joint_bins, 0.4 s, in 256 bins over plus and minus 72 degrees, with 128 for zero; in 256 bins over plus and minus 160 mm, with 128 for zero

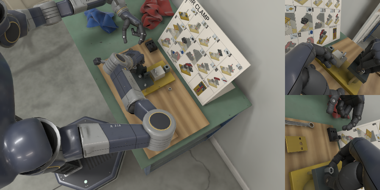R joints 13 77 -108 95 36 -57 54, 464 54 118, 15 -16 -98, 70 71 -1, 6, tips 15 32 124, 15 61 125, 6 44 63, -10 41 57, -22 41 52. L joints 45 52 -65 44 116 -84 -29, 517 174 139, -49 -74 -46, -83 56 0, 51, tips 15 -14 124, 23 -79 125, 7 -80 126, -10 -40 65, -21 -39 59. Torso joints 697. Base. Camera 267 -411 1049, 16 33 -93, 88 -48 -2

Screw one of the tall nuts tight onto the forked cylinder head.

132 145 113 122 170 174 69 21 128 127 128 128 130 128 128 127 130 128 128 131 128 128 130 128 128 128 128 128 128 128 134 128 128 128 128 128 128 128 128 128 128 128 128 128 128 128 128 128 128 128
